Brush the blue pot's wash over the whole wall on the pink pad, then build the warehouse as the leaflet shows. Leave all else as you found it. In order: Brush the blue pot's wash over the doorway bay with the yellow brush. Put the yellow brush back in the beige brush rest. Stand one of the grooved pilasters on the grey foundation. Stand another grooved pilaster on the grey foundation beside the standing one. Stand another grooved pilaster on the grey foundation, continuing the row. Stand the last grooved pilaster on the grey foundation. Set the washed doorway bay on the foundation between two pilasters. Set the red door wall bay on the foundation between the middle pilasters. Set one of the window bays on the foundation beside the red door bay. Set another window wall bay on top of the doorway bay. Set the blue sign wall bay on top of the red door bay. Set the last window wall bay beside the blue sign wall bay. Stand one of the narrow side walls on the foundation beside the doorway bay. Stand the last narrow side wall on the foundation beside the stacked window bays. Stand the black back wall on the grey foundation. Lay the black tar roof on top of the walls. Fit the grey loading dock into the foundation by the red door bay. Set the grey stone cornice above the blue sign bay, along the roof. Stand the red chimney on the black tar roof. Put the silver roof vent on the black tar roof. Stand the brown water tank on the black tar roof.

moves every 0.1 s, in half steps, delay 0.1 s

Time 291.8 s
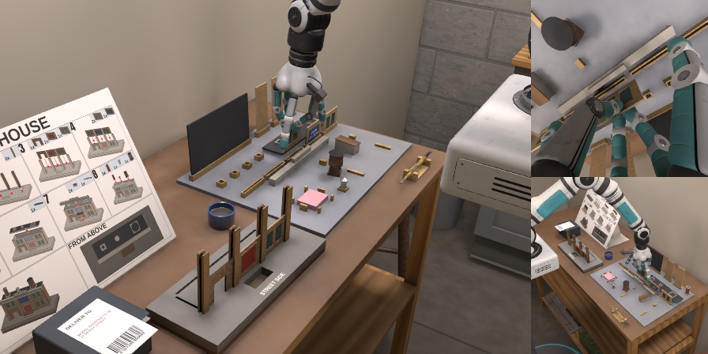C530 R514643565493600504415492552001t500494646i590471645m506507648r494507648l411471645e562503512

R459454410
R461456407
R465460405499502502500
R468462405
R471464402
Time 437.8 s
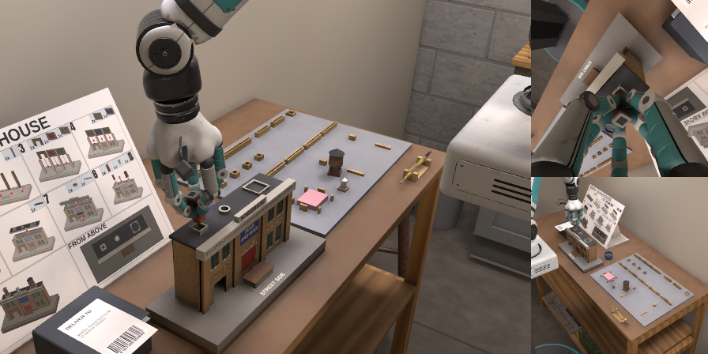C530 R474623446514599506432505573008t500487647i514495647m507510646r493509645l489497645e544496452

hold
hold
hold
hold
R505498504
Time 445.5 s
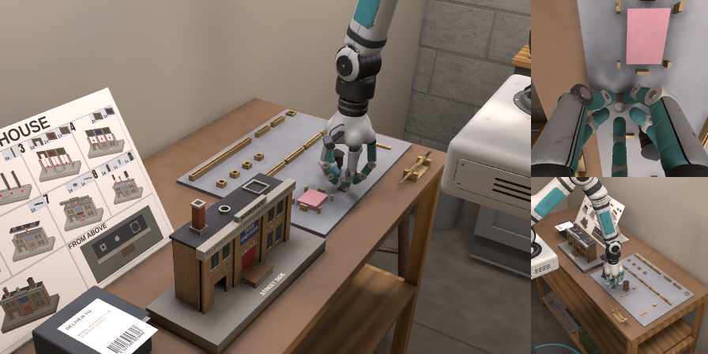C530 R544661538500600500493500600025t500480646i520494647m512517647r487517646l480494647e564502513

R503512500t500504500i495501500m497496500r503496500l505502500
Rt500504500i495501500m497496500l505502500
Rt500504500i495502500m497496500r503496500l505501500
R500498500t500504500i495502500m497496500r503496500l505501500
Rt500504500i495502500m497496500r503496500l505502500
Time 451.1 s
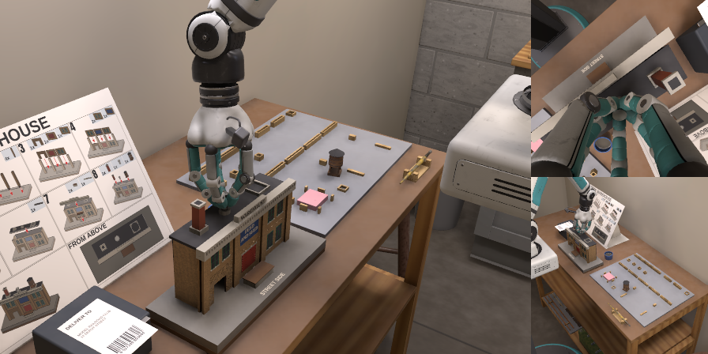C530 R484628461507597478418518554006t500489646i510497646m506509646r493509646l490496647e549492467

R503500500509500504500
R505498496514500505500
R505498496515500506500
R505500496515500506500
R505498496515500506500
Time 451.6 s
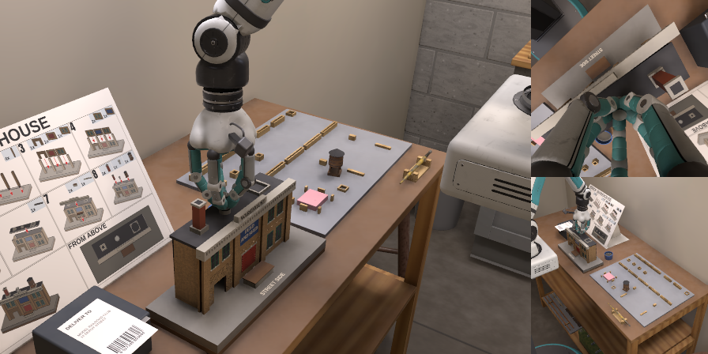C530 R484629461502599490417507556006t500489646i510497646m506509646r493509646l490496647e551490463

R505498496515500506500
R505500496515500506500
R502500497512498504500
R503502500
R503502500502500501500
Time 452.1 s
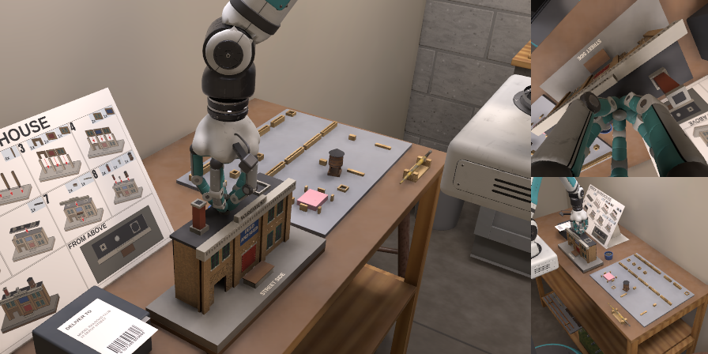C530 R484629461498600501417498555006t500489646i510497646m506509646r493509646l490496647e552489460

hold
hold
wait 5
Rt500511493i481505488m489485488r510485488l519505487
Rt500505497i491502495m495493495r505493495l509502495
Rt500499500i500501500m500500501r500501500l500501500
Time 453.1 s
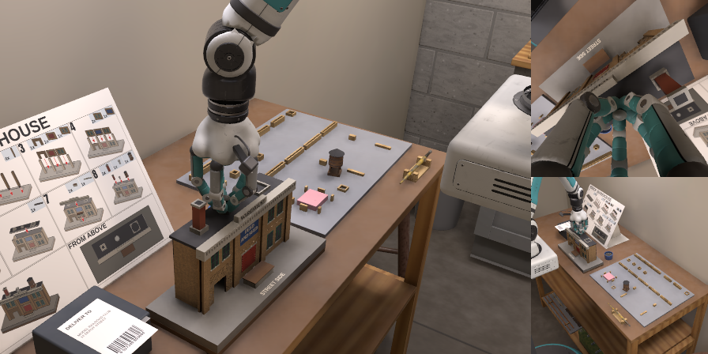C530 R484630460498600501417497555006t500489646i510497646m507509646r493509646l489496647e552489460

Ri501500500m500501500l499500500
Rm500501500r500501500
Rt500500499i500500499m500500499r500500499l500500499
Rt500498499i501499499m501501499r499501499l499499499
Rt500494500i506498499m504505499r497504499l494498499
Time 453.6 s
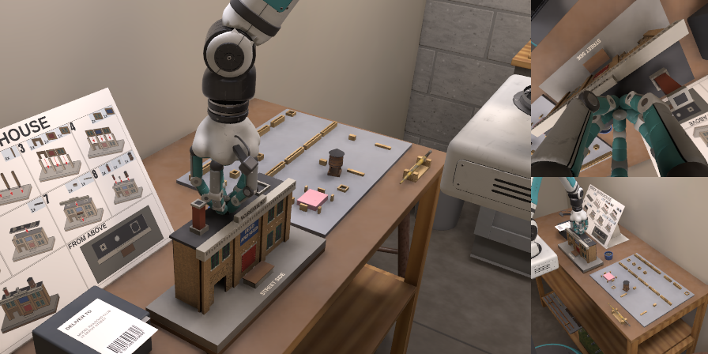C530 R484630460498600501417498555011t500487646i512496647m508511647r492511646l487496647e552489460

Rt500491500i510497499m506508499r495507500l490497499
Rt500494501i508498500m505506500r496506501l492498500
Ri504499501m502503501l496499501
hold
hold
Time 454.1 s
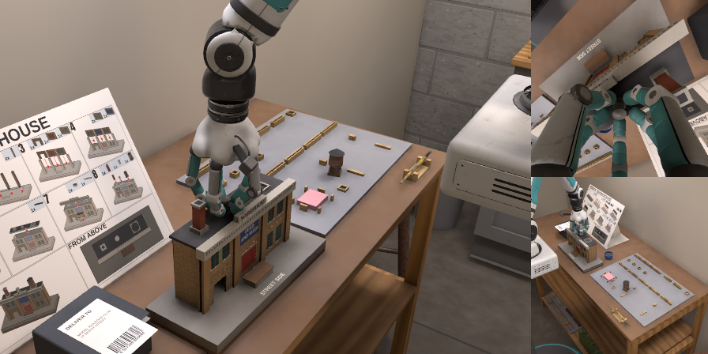C530 R484630460498600501417498555026t500479646i521494647m513517647r488517646l479493647e552489460

R504494501
R504488501
R502478501
R502468501
R503472502
R504488501
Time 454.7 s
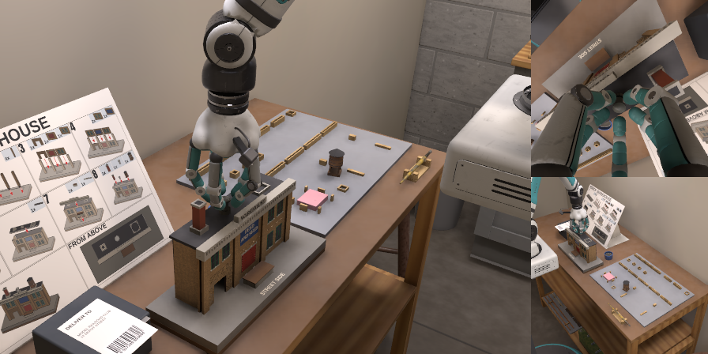C530 R484625461498600501417497555026t500479646i520494647m512517647r488517647l479493647e555486460

hold
hold
R514486518t500499500i501500500m501501500
R529476538500498500500t500496500i504498500m503504500r497503500l496499500
R544474565500496500500t500492500i507497500m505506500r495506500l493498500
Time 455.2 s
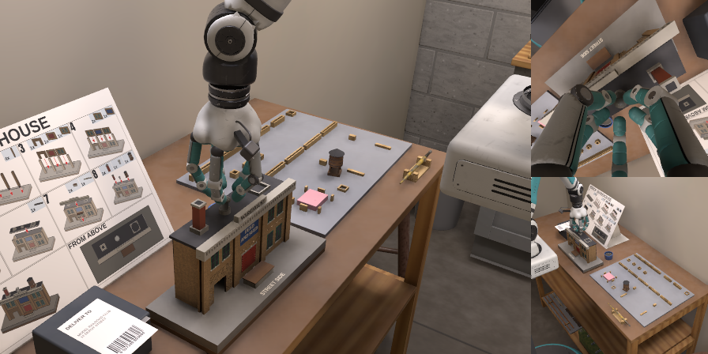C530 R486622463498600501417497555027t500478646i521494647m513517647r488518647l479493647e558484461

R554478582500492500500t500490500i510497500m506508500r494508500l490497500
R558488590498490499500t500492500m505507500r495507500l492497500
R557500591498490499500
R557510591501490498500i502499500
R557516591503488500500
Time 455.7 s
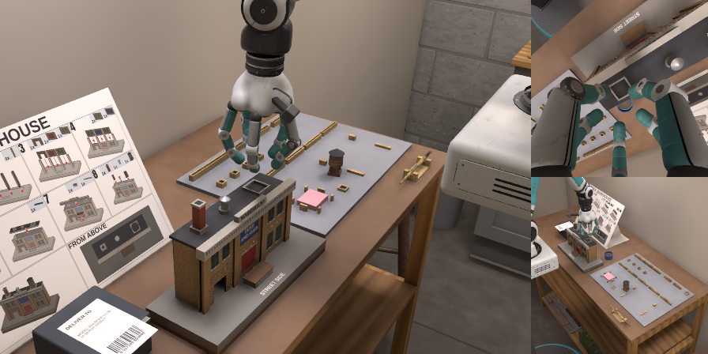C530 R500620486498600500412498548049t500467646i531490647m519526647r481526646l469490647e567480471

R557520591501488498500
R555522590501490498500
R555526590501490498500
R555528590500490500500
R555528590500490500500
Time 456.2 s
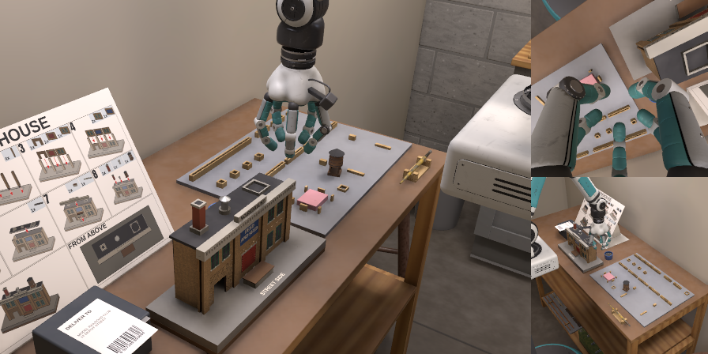C530 R515626510499600500408499539050t500467646i531490647m520527647r481526646l469490647e568482483

R555528590501490498500
R554532589501490498500
R552536588503490500500
R552538588503492500500
R552542585501492498500
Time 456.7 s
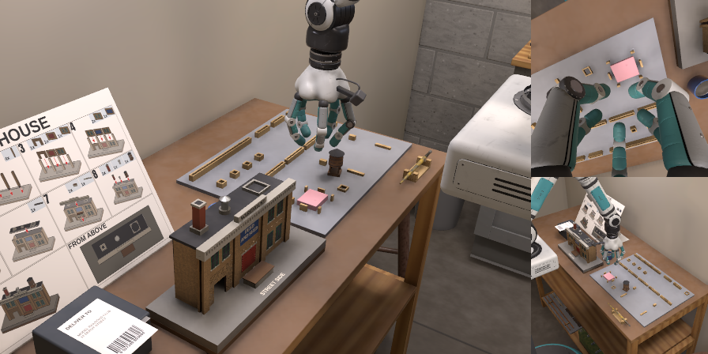C530 R529636535499600500405499530050t500467646i531490647m520527647r481526646l469490647e569488499

R547548581501492498500
R543550574
R535542558502498501500
R525530541
R513516519
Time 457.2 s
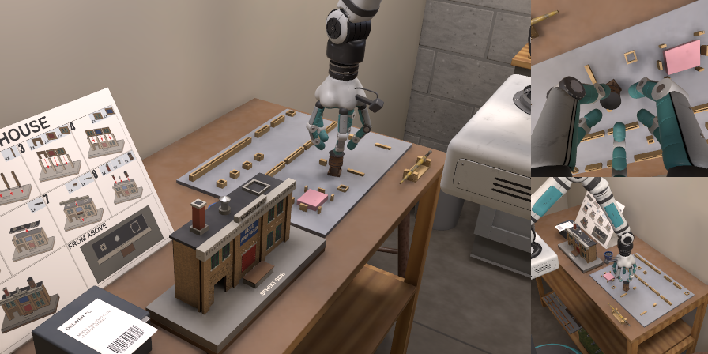C530 R540648554499600499403500525050t500467646i531490647m520527647r481526646l469490647e571498513

R504504505501500498500
R501498498
hold
hold
hold
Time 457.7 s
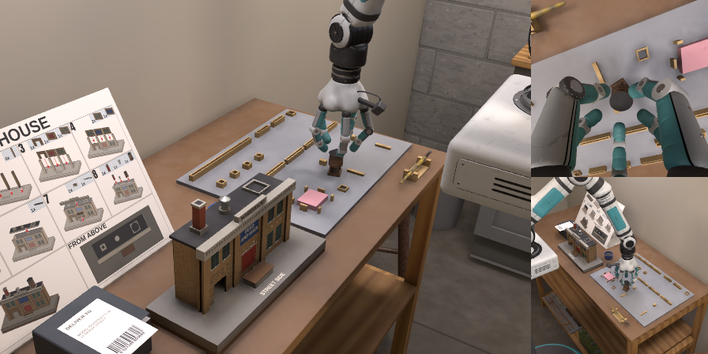C530 R541650556500600500403500525050t500467646i531490647m520527647r481526646l469490647e570499514

R500498497
hold
hold
hold
R502514497502502501500t500503500i497501500m498497500r502498500l503501500
R502528497t500505500i495502500m497496500r503496500l505502500
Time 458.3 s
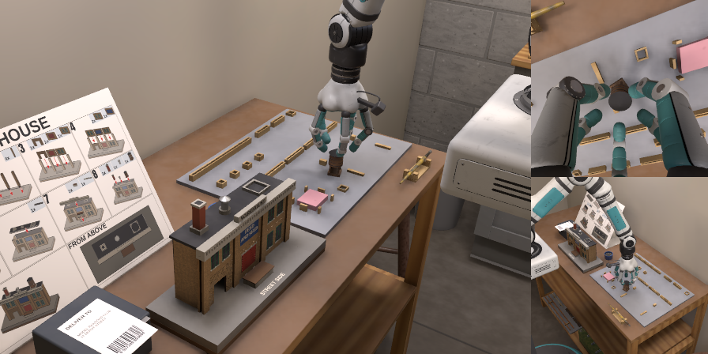C530 R541651556500600500403500526049t500468646i531490647m519526647r481526646l469490647e570499514

R501534498500502500500m497496500
R500528500502504501500t500505500i495502500m497496500r503496500l505502500
R501516498t500505500i495501500m497496500r503496500l505502500
Rt500505500i495501500m497496500r503496500l505502500
Rt500505500i495502500m497496500r503496500l505502500
